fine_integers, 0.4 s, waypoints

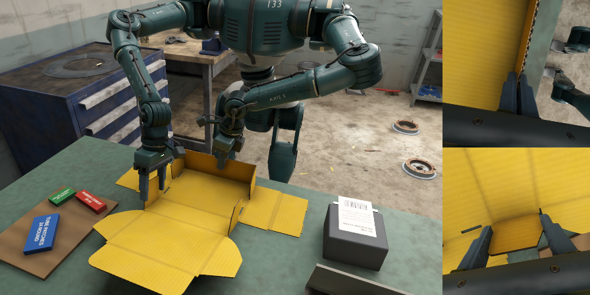R 577 -125 51, 28 -1 -96, 96 -2 28, 66. L 401 4 50, 0 -21 -98, -100 2 -1, 3. Base. Camera 1086 275 592, -78 -31 -55, -37 93 0
57739,-12548,5085,20848,20403,2904,6616,40050,357,5037,20851,-21376,2313,266,0,0,0

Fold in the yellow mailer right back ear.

55038,-12525,5926,19409,19161,5120,8805,39877,310,4152,20671,-21513,2101,37,-19,59,2
